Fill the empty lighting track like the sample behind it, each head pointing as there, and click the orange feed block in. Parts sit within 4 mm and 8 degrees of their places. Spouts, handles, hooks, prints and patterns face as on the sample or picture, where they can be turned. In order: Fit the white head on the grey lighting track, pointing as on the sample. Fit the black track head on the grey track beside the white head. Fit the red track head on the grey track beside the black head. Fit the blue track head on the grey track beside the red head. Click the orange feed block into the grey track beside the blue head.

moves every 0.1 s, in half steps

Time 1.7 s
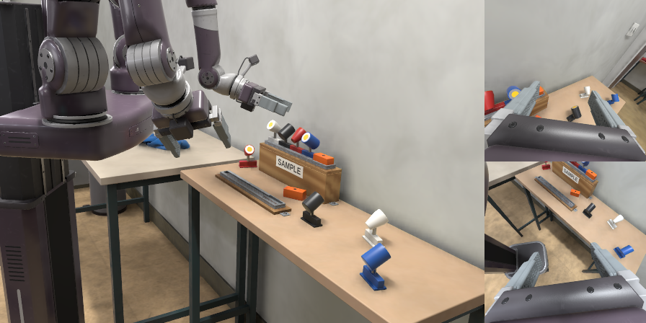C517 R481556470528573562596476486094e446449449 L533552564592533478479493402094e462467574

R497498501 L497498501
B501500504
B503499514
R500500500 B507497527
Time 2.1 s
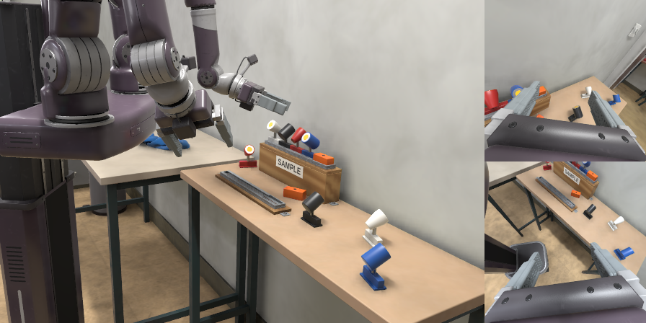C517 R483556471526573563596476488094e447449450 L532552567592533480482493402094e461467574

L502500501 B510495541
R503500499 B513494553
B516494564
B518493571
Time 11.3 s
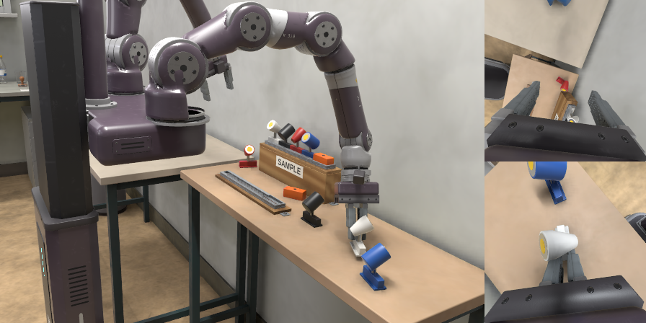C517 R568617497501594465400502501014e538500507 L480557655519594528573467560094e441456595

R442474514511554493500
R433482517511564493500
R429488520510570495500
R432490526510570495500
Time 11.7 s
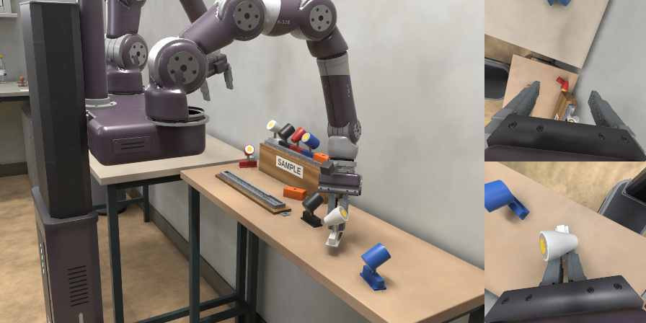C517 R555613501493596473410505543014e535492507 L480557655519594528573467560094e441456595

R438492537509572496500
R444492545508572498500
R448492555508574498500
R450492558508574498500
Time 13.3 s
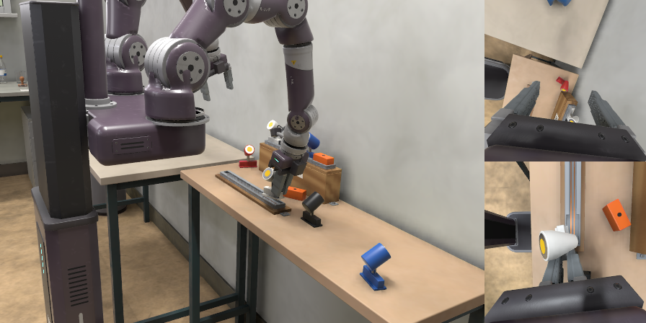C517 R526609549480594526579499561014e521487520 L480557655519594528573467560094e441456595

R506508529507528507500
R502510513
R501508503502504501500
R500506500
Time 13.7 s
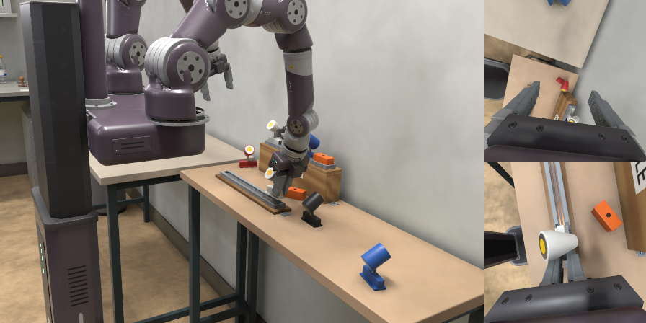C517 R527611553481593531586501550014e521490521 L480557655519594528573467560094e441456595

hold
hold
hold
R496500502
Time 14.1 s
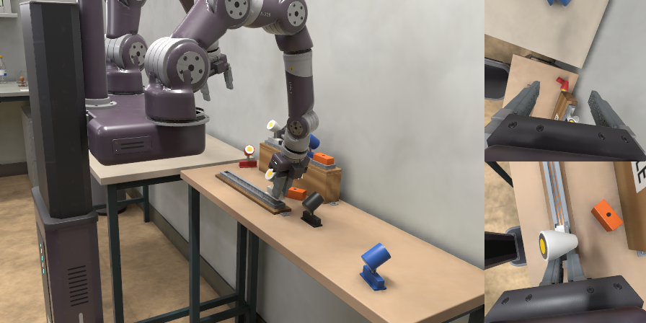C517 R527611553481593532587500550014e522491521 L480557655519594528573467560094e441456595

R494504506499500497500
R492508509
R492512509
R494514506
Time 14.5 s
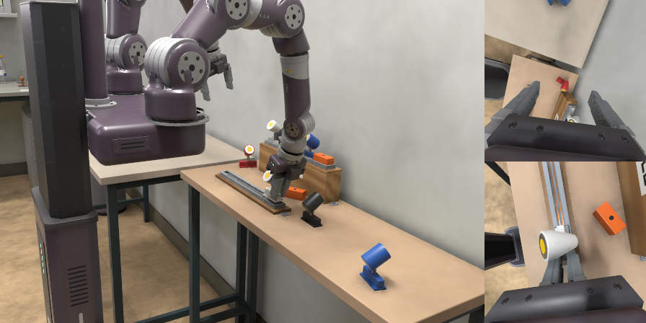C517 R525614555482593531587500550014e520493523 L480557655519594528573467560094e441456595

R497516501
R500518500
R499518497
R499516497
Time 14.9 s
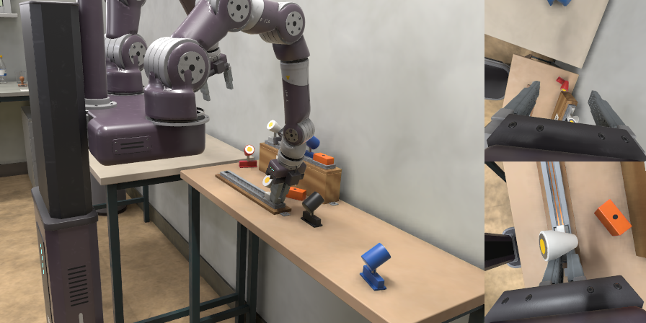C517 R525617555482593532587500550014e521496524 L480557655519594528573467560094e441456595

R499512497
hold
hold
R498516496488502493500
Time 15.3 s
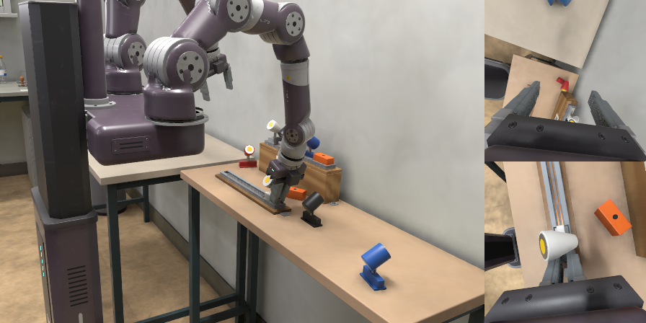C517 R525617555482593531587500550014e521496524 L480557655519594528573467560094e441456595

R498520496475502487500
R498522496468500483500
R497524498468500483500
R497524498480500487500
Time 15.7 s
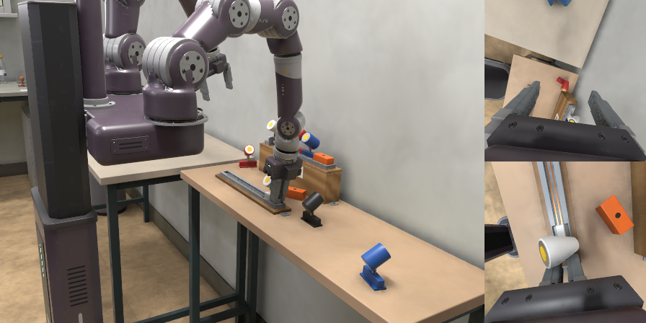C517 R525617555490598517587500550014e519494531 L480556654519594528573467560094e441456595

hold
hold
hold
R496524495502502501500
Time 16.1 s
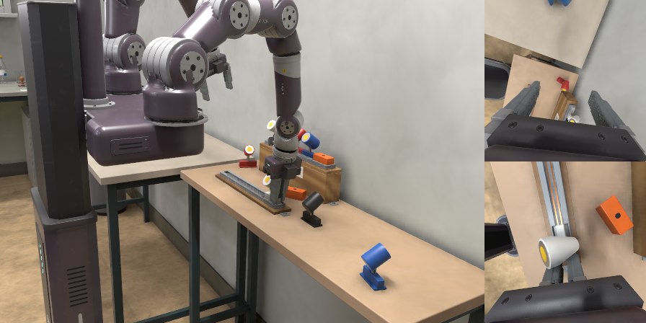C517 R525617555491598517587500550014e519493532 L480556654519594528573467560094e441456595

R496522495514502508500
R497518493519500512500
R498516496524500515500
R494514501515500509500
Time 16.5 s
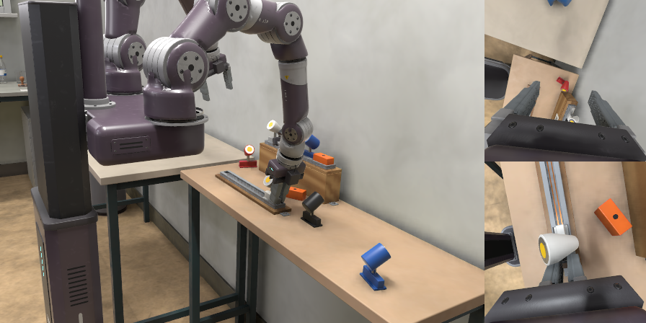C517 R525617556483593531587499550014e520496525 L480557655519594528573467560094e441456596

R489514510
R484512523502500501500
R477512533
R477512533
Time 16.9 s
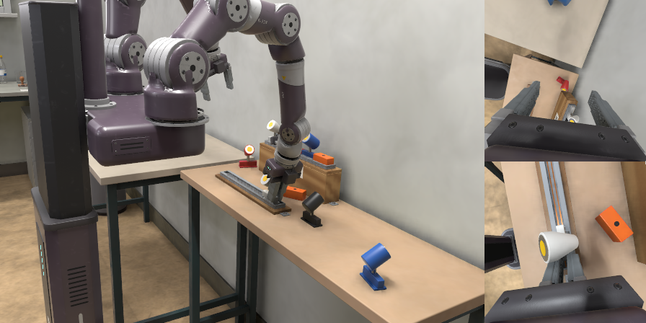C517 R523618559483594531587499550014e519497526 L480556654519594528573467560094e441456595

R483512525
R489510514
hold
hold
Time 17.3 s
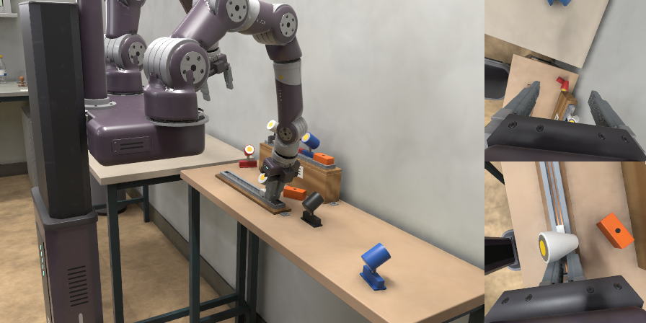C517 R522618561483594531587499550014e517497528 L480556654519594528573467560094e441456595

hold
R492506509
R488502516
R479498534
R470494549
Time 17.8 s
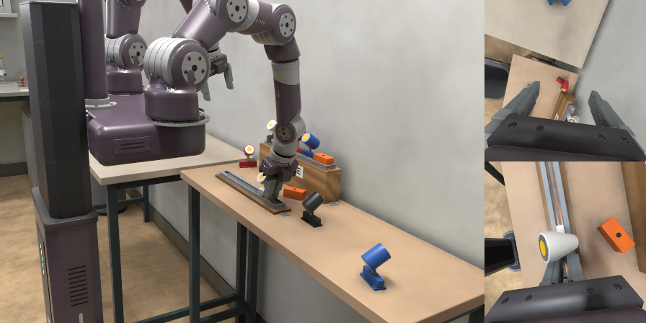C517 R520618564483594531587499550014e516497530 L481557655519594528573467560094e441456595

R458492568
R452492581
R448494588
R448494588
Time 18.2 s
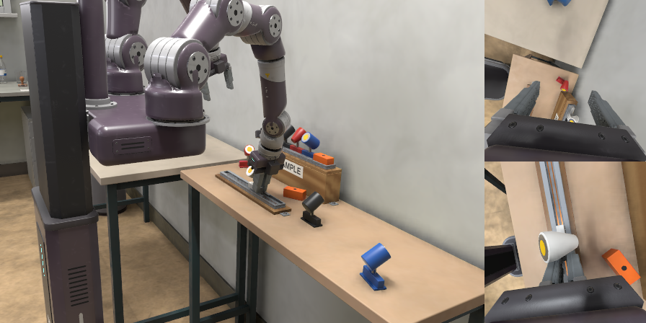C517 R512617578484594530587499550014e508498539 L480556655519594528573467560094e441456595

R450494589
R450494589
R450494589
R450492589
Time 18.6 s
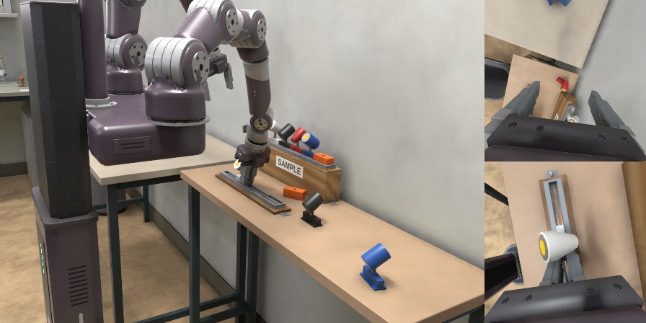C517 R503617595483594530587499550014e500500549 L480557655519594528573467560094e441456595

R452492586
R455494580
R461494568
R469494554503500502500
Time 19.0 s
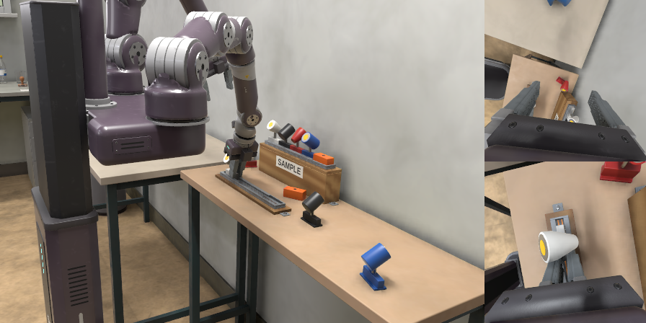C517 R494618609483594531587499550014e493504555 L480557655519594528573467560094e441456595

R480494537
R486492527
R486494527
hold
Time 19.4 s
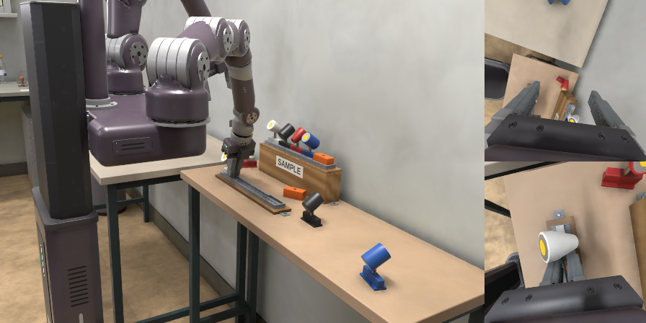C517 R493618611484594529587500549014e491506557 L481556654519594529573467560094e441456595

R486494527
hold
R487494525
R494496513503500502500
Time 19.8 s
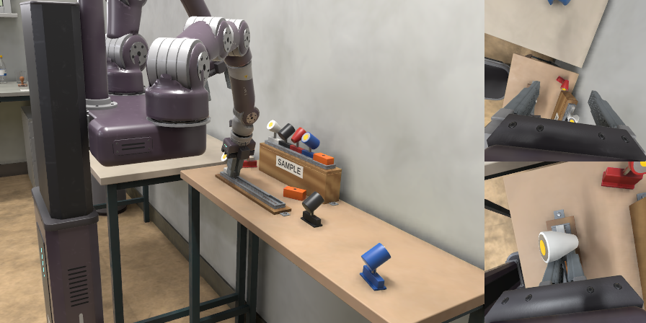C517 R493617611484594529587500549014e491506557 L481556654519594528573467560094e441456595

R499498502502500501500
R498500499
R498500499500500500523
R498500499500500500500
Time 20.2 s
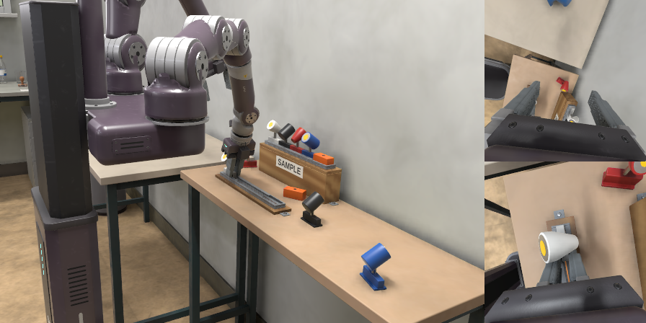C517 R493618612484594529587500550034e491505557 L480557655519594528573467560094e441456595

hold
hold
hold
R499496497
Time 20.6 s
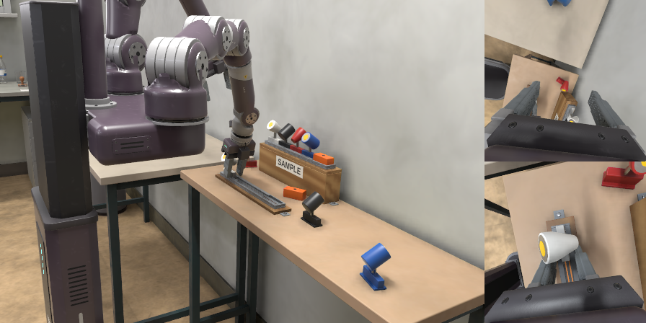C517 R493618612484594529587500550037e491506557 L480557655519594528573467560094e441456595

hold
hold
hold
R502482492
R507462485
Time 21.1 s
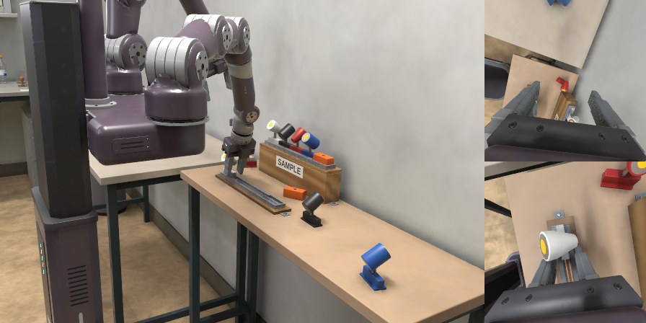C517 R493615611484594529587499550037e492504556 L480557655519594528573467560094e441456595

R511434474
R516418463
R528420447
R539440432
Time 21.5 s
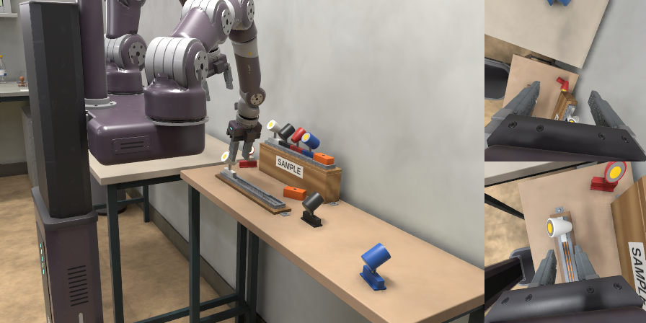C517 R498600603484594530587499549037e494489551 L480557655519594528573467560094e441456595

R551466417
R560486406
R566496397
R565500394500502500500
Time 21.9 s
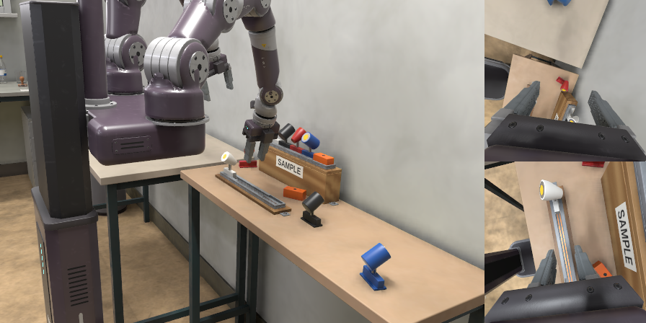C517 R511597584484594530587499549037e503481541 L480557655519594528573467560094e441456595

R566500393
R566498393
R567498395
R568500394
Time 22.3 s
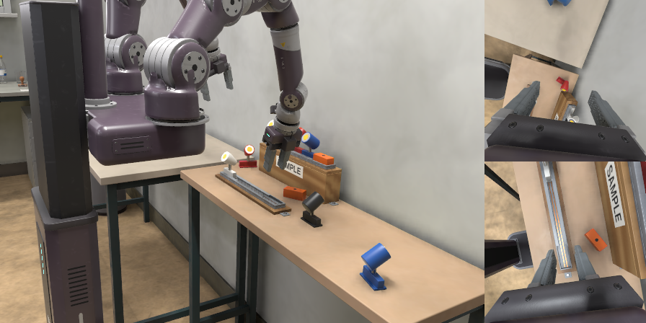C517 R525597564484594531587499549037e513479528 L480557655519594528573467560094e441456595

R568500396e557492439 Le502502501
R565500394
R565498394
R566498393
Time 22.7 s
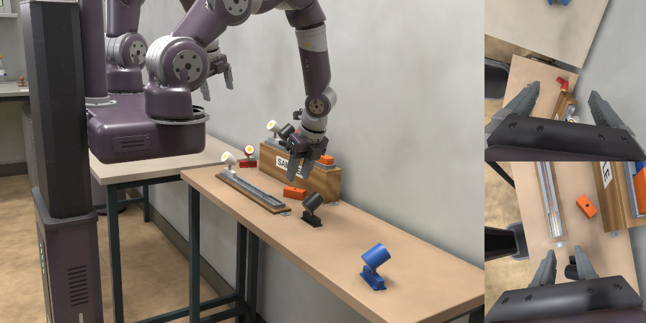C517 R539596543483594531587499549037e524478514 L480557655519594528573467560094e441456595

R567498395
R566500397
R557502408497502498500
R546504425
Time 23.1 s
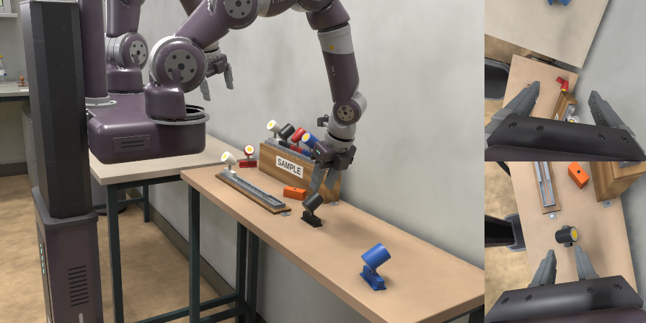C517 R551596526484594531588499548037e532479499 L480557655519594528573467560094e441456595

R528510454
R513514480
R501512494
R499506497
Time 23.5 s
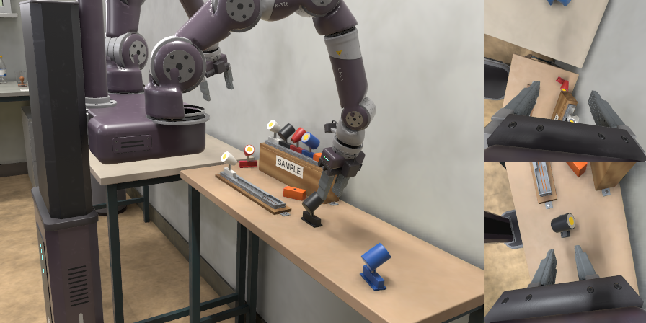C517 R555599520484594530588499548037e534481495 L480557655519594528573467560094e441456595

R498502499500500500500
hold
hold
R495510504500502500500
R493524512499504502500
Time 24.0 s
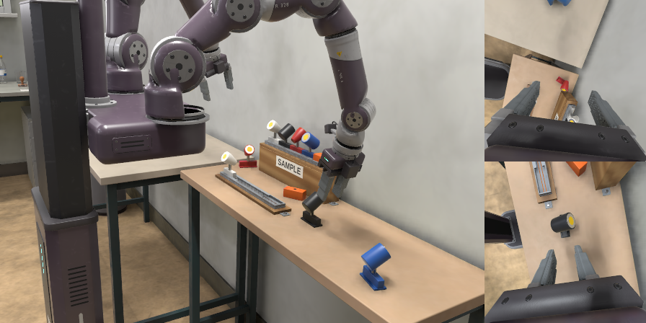C517 R555600520484594530588500548037e535482496 L480557655519594528573467560094e441456595

R489544521499506502500
R487560529500506500500
R485566528
R487564525
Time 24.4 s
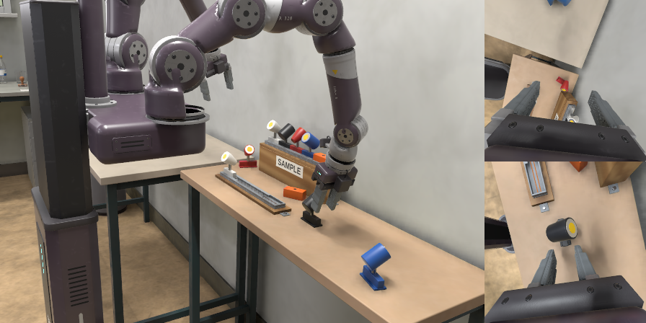C517 R552612526484594530589501545037e537492500 L480557655519594528573467560094e441456595

R490550520
R492534514
R496520507
R496512502
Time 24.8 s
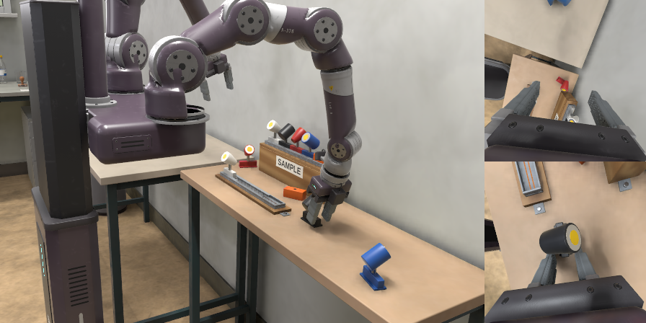C517 R551619529484594530589501545037e538499503 L480557655519594528573467560094e441456595

hold
hold
hold
R498498499500502500463
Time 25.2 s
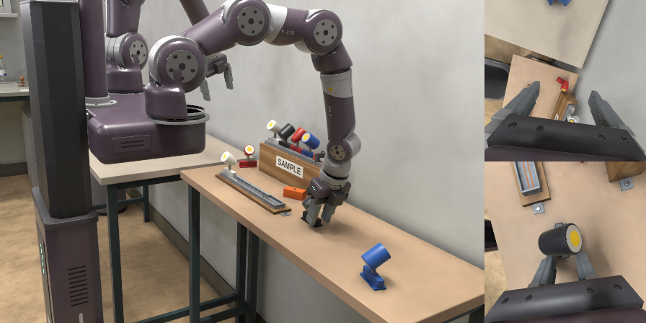C517 R550621529485594530590500544034e538500503 L480557655519594528573467560094e441456595

hold
hold
hold
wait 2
R496488502
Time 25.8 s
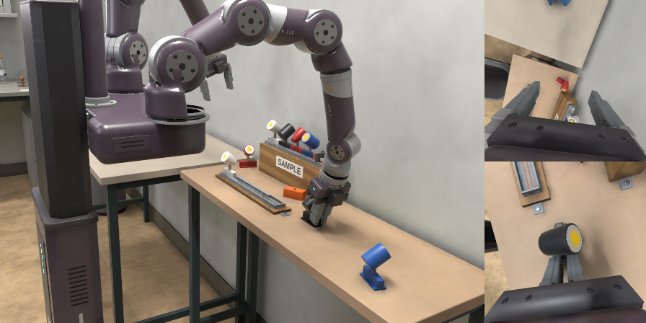C517 R550621529485594530590501544014e538500503 L480557655519594528573467560094e441456595

R491476506500498500500
R477462521
R461456537502496501500
R445462555503496499500
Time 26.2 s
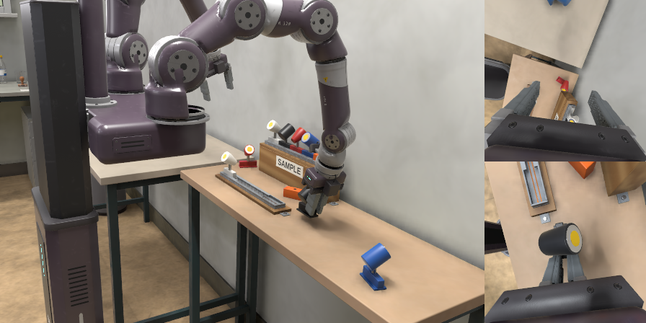C517 R546614533484594530589500545014e535493507 L480557655519594528573467560094e441456595

R432474569501494498500
R427482573500494500500
R429486569502494501500
R444492557
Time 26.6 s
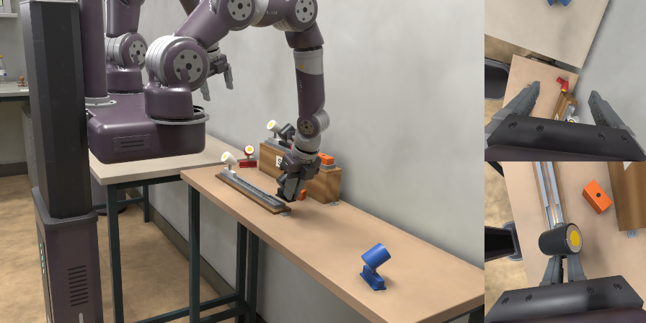C517 R532610547484594529587500548014e525489518 L480557655519594528573467560094e441456595

R459498540502496501500
R477504521
R491508506
R498508499
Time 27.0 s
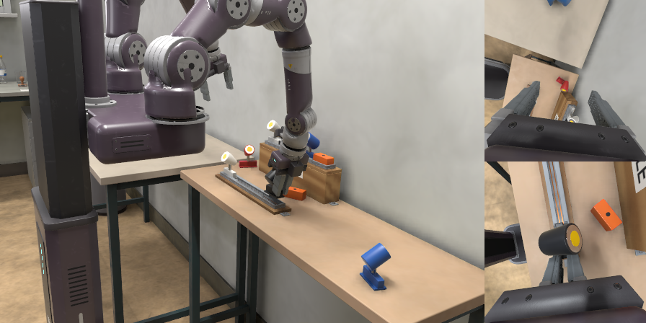C517 R527611553483594529587500550014e522489523 L480557655519594528573467560094e441456595

R499506497
hold
hold
hold
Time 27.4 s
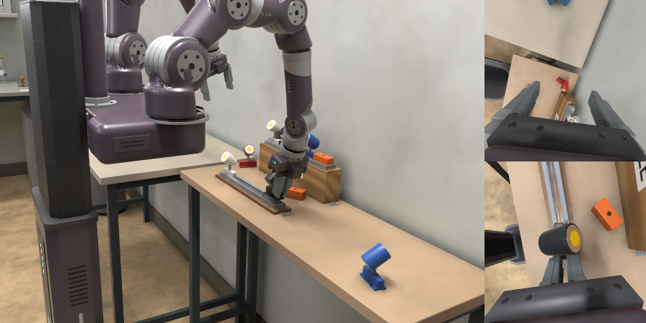C517 R527612553483594529587500550014e522490523 L480557655519594528573467560094e441456595

R497500501
R495504504
R494510506498500499500
R494512506
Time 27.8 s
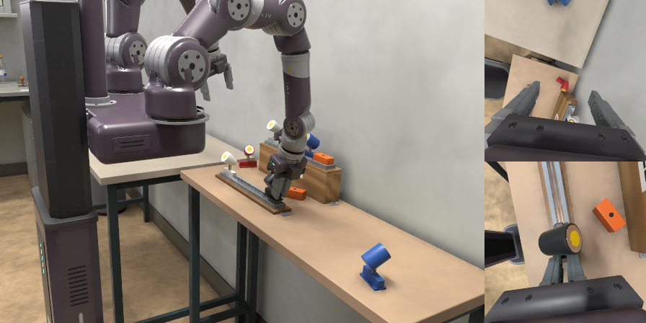C517 R526614554484594528587500550014e521491524 L480557655519594528573467560094e441456595

R496514502
R497516498
R499516497
R499518497
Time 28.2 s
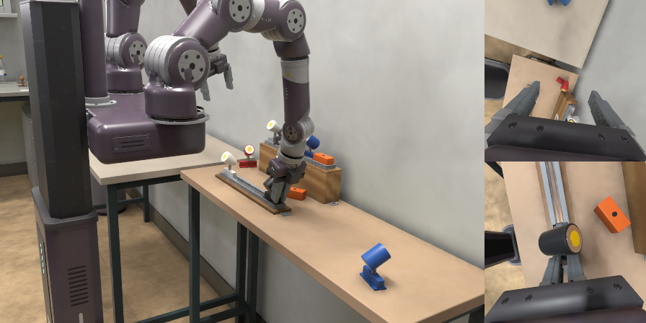C517 R526617554484594529587500550014e521495525 L480557655519594528573467560094e441456595

R498516496
R498512496501500498500
hold
R498512496500500500500
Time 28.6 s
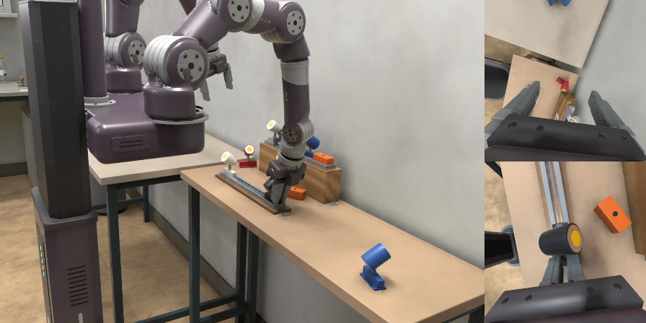C517 R526617554484594530587499550014e522496525 L480557655519594528573467560094e441456595

hold
hold
R496510500
R492510505
R488508512
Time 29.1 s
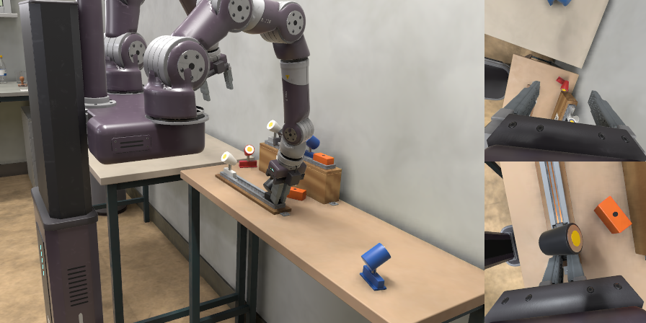C517 R526617555484594530587499550014e522496525 L480557655519594528573467560094e441456595

R485506517
R488504516
R491504511
R492504505
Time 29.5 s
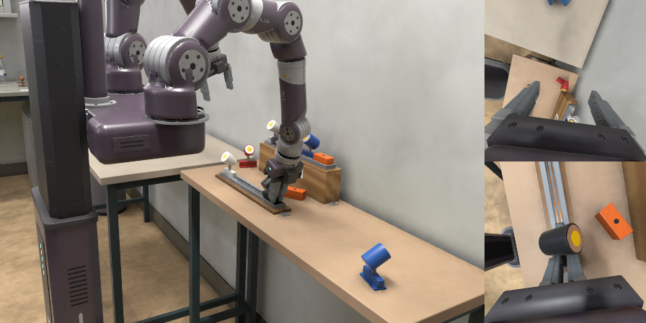C517 R524617557484594530587499550014e520496527 L480557655519594528573467560094e441456595

hold
hold
R492502505
R490498513
R480496528502500501500
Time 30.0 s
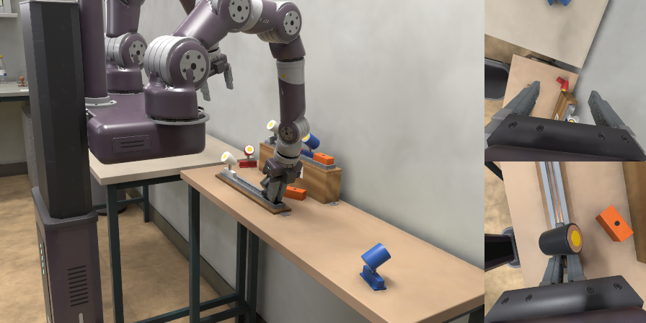C517 R523617558484594529587499550014e519496528 L480557655519594528573467560094e441456595

R472494546
R461494563
R454494575
R452494581
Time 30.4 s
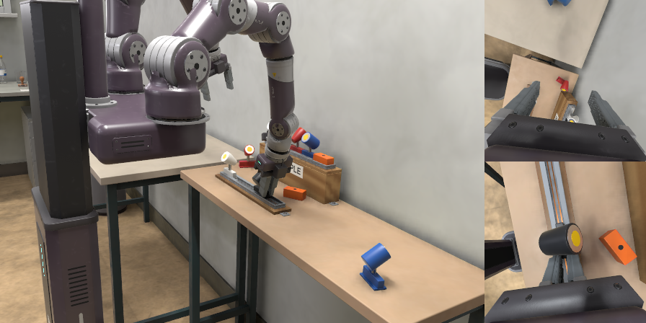C517 R517617569484594529587499549014e513496536 L480557655519594528573467560094e441456595

R451494583
R452494581
R452494581
R456494576
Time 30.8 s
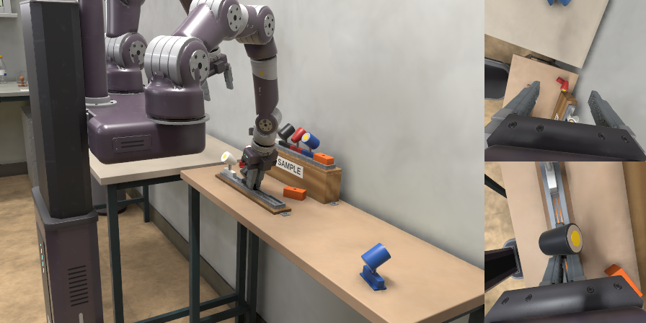C517 R509617583485595529587499549014e505498545 L480557655519594528573467560094e441456595

R459494571
R466494559
R472494546
R481494531
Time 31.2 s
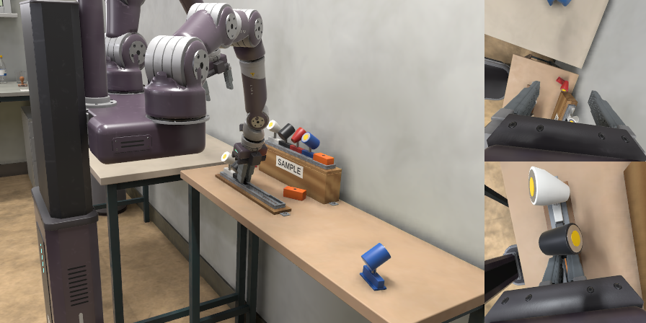C517 R501617596485595529587499549014e499500551 L480557655519594528573467560094e441456595

R485494524
hold
hold
hold
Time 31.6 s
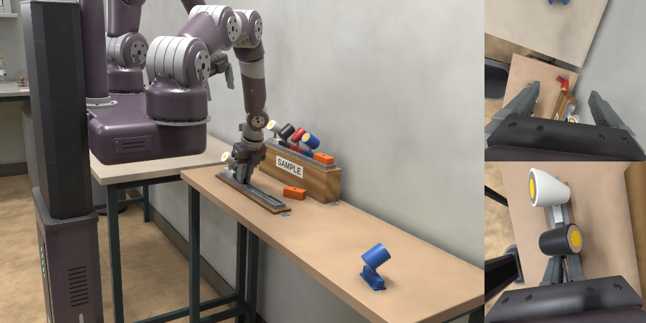C517 R501617596485595529587499549014e498500552 L481556654518594529573467560094e441456595

hold
R494496510502500501500
R497498501
R498498499
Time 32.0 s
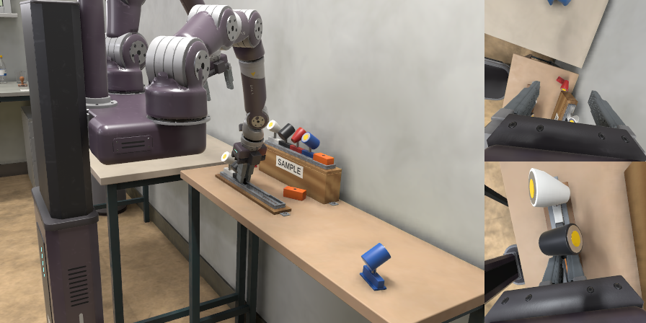C517 R501617596485595528587499549014e499500552 L481556654519594528573467560094e441456595

R498498499500500500523
R497498501500500500500
hold
R499498497
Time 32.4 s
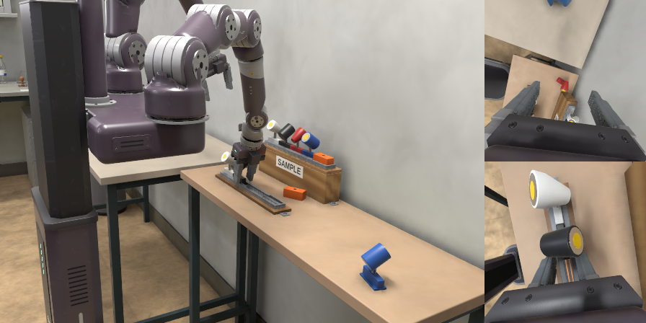C517 R501617597485595528587499549037e498500552 L480557655519594528573467560094e441456595

hold
hold
hold
hold
